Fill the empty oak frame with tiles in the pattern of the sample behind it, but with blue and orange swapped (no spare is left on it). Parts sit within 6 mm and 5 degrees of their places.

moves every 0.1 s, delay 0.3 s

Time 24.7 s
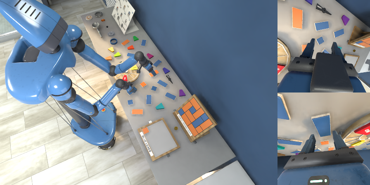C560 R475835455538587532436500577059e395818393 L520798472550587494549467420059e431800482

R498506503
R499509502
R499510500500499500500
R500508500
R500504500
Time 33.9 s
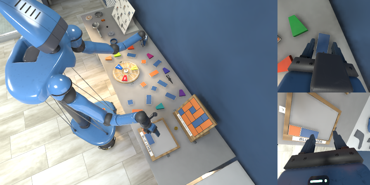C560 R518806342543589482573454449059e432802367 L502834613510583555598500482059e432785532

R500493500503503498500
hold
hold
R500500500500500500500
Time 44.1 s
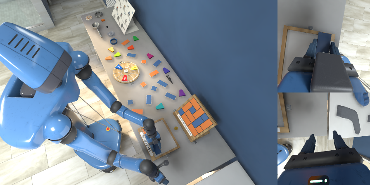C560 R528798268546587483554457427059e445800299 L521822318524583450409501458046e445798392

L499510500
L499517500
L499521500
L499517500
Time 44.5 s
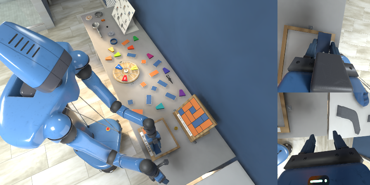C560 R528798269546587483554457427059e445800299 L521823318525583450409501458046e444799392

L499511500500499500500
L499505500
L499502500
hold
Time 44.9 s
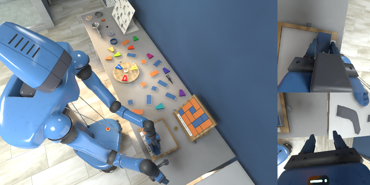C560 R528798269546587483554457427059e445800299 L521831318524583450409501458046e443800393

hold
hold
hold
hold
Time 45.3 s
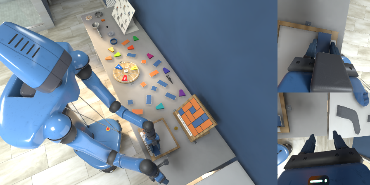C560 R528798269546587483554457427059e445800299 L520832318525583450410501457046e442800393

L501500498500501501500
L502501497
L501502498
L500503499
L499505500
L499507500
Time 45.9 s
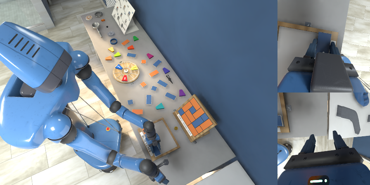C560 R528798269546587483554457427059e445800299 L521832317524583450409500458046e443799393

L500507500
L500505500
hold
L499503501500500500513
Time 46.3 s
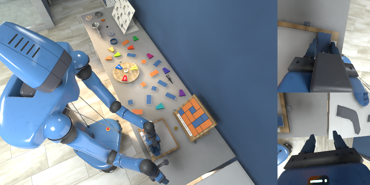C560 R528798269546587483554457427059e445800299 L521835317524583450409500458046e443800393

hold
hold
hold
L500500499
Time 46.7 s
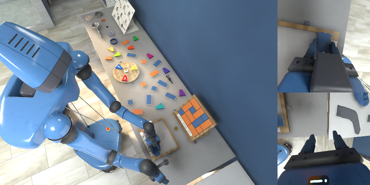C560 R528798269547587483554457427059e445800299 L521836317524583449409501458046e443800393

hold
hold
L500492500
L500483502
L503474514
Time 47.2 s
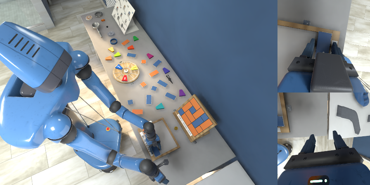C560 R528798269546587483554457427059e445800299 L521836317524583449409500458059e443800393

L505471529500499500500
L506478542500497500500
L508488549500496500500
L509496552501495501500
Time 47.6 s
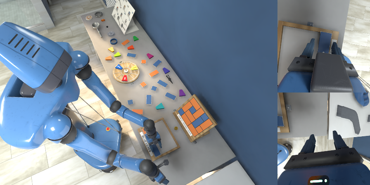C560 R528798269546587483554457427059e445800299 L522828321524583450409501458059e444800394

L509499553501495501500
L508500553500495500500
L508500552500494500500
L509500552501494501500
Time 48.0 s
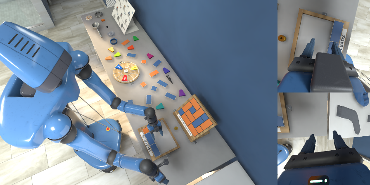C560 R528798269547587483554457427059e445800299 L526823346527583452413500451059e443805405

L509500552501494501500
L509500552500494500500
L509500553500495500500
L509500553501495500500
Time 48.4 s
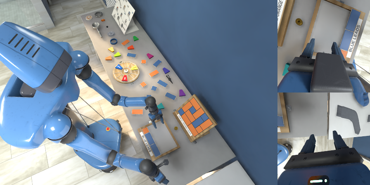C560 R528798269547587483554457427059e445800299 L530823369531584455417500444059e441808415

L509500553501494500500
L508500552501494501500
L508500552500494501500
L509499552500494500500
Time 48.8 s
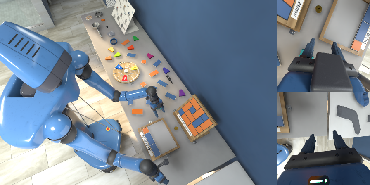C560 R528798269547587483554457427059e445800299 L534823392535584458422500437059e441809423

L509500552501494500500
L508500552501494500500
L508500553500494500500
L509499553500494500500
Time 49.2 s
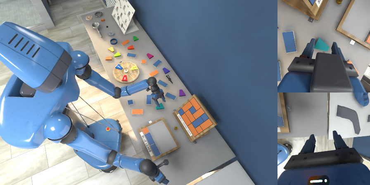C560 R528798269547587483554457427059e445800299 L537823413537584461428500431059e443808429

L509500552501494501500
L508500551501494501500
L508501551501495500500
L508503549501495500500
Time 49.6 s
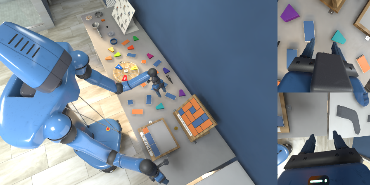C560 R528798269547587483554457427059e445800299 L541823436540584464434499425059e445805438

L507506546500496500500
L506512541
L505518534501499500500
L503520521501499500500
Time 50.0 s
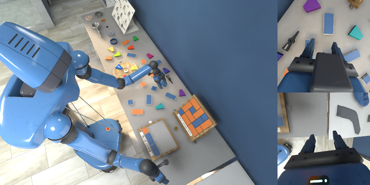C560 R528798269547587483554457427059e445800299 L545825461542585468440499420059e450799450

L501517509
L500510502
hold
hold
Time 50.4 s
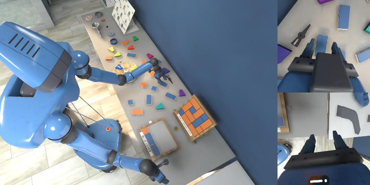C560 R528798269546587483554457427059e445800299 L546833471543585468441499419059e451797454

hold
hold
L500504502
L499508503
L499510502
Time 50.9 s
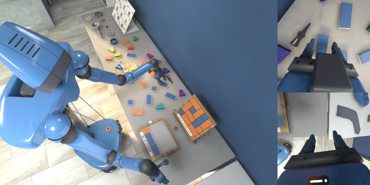C560 R528798269546587483554457427059e445800299 L546834471543585469441500419059e451797454

L500510501
L500508500
L500504500
L499502500
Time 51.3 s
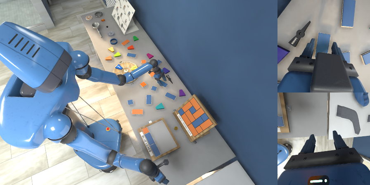C560 R528798269546587483554457427059e445800299 L546838472543585469441500419059e450797454

hold
L500500500500499500476
L500499500
hold
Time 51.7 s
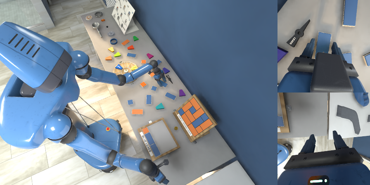C560 R528798269546587483554457427059e445800299 L546839472543585469441500419059e450798454

hold
hold
hold
hold
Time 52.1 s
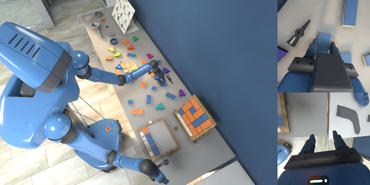C560 R528798269546587483554457427059e445800299 L546839472543585469442500419046e450798454

hold
L500491500
L499481498
L497470487500498500500
L494465474500496500500
L491471461500491500500
L489483453500486500500
